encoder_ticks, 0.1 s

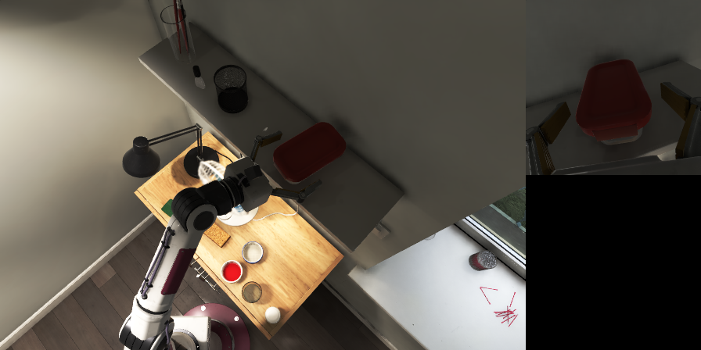R joints 31 9 47 150 -55 -155, 477 -405 764, 54 -80 -27, -83 -56 0, 142. Camera 120 -320 1489, 40 0 -92, 0 -100 0
2400,2153,2578,3759,1419,284,142

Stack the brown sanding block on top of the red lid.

2345,2056,2690,3698,1406,341,142
